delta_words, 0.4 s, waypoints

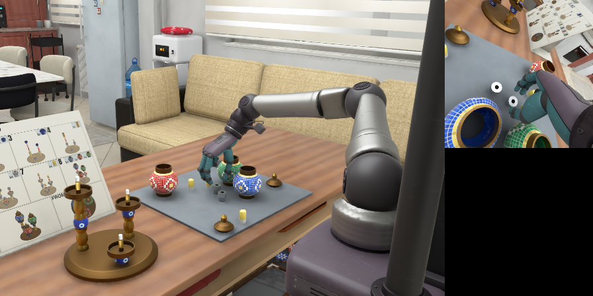R -3 508 1249, 0 100 0, -89 0 -45, 36, tips 15 21 124, 24 73 125, 6 73 125, -10 40 67, -21 39 60. Base. Camera 566, 1 31 95, 100 -2 0

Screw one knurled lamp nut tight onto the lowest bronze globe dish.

R down 21 away 1 close 8t500504500i500496500m500496500r500500499l500500500 B500500500
